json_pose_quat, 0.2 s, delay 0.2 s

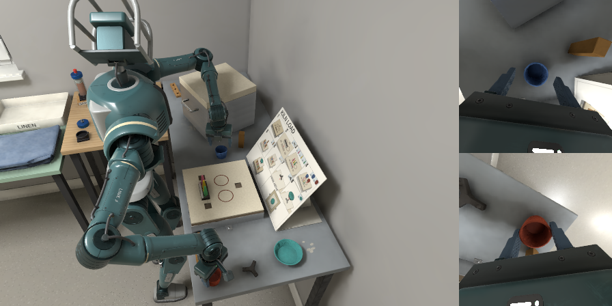R 224 -482 33, 1 0 -100, -76 -65 -1, 57. L 365 105 78, 8 20 -98, 95 -33 1, 78. Base. Camera 176 -957 1038, 16 71 -69, 98 -21 0
{"right": {"position": [0.224, -0.482, 0.033], "rotation": [0.002, -0.910, 0.416, -0.004], "gripper": 0.057}, "left": {"position": [0.365, 0.105, 0.078], "rotation": [0.059, -0.810, -0.577, -0.090], "gripper": 0.078}, "base": [0.000, 0.000, 0.000]}

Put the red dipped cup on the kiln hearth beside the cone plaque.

{"right": {"position": [0.226, -0.479, 0.042], "rotation": [0.001, -0.910, 0.415, -0.003], "gripper": 0.051}, "left": {"rotation": [0.058, -0.810, -0.577, -0.090]}}
